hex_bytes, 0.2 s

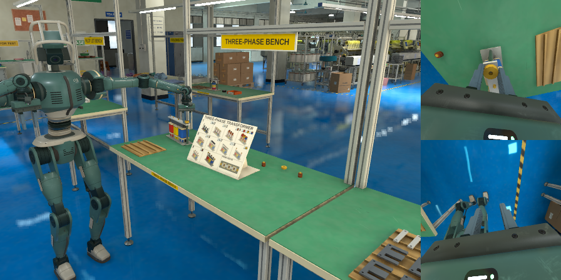R -838 382 1426, 0 100 0, -64 0 -77, 39. L -162 536 2114, 0 100 0, -99 0 -15, 31. Base. Camera 1506, 0 30 95, 100 0 0

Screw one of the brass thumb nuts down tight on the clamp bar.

800800800800800800A498028048017FC7FED3DFFF800800800
